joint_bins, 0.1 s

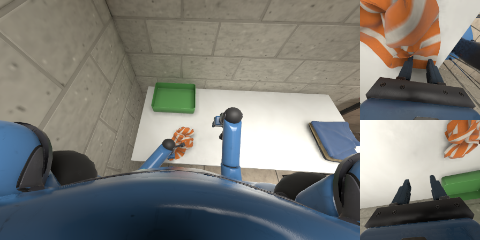R joints -3 -3 124 -1 -106 3, 445 -200 234, 26 0 -97, 0 100 0, 51. L joints -31 -15 96 0 -81 136, 294 86 14, 0 0 -100, -97 -26 0, 36. Torso joints 818. Base. Head 5 62. Camera 94 6 925, 47 4 -88, 9 -100 0

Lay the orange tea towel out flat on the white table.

128 128 128 128 128 128 137 128 128 128 128 128 128 77 128 128 128 128 128 128
